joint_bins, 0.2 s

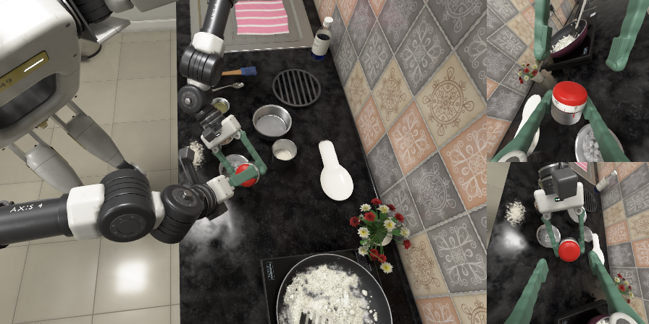R joints 135 -3 -109 59 -35 38 -158, 666 182 1097, -3 67 -74, 46 67 59, 87. L joints 140 48 -127 127 -29 -53 -88, 666 250 1028, 85 -13 -51, -46 -65 -61, 58. Torso joints 424. Camera 848 -36 1761, -27 37 -89, 78 62 2

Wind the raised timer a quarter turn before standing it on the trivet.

124 128 129 129 131 122 131 179 128 128 128 128 128 128 128 100 128
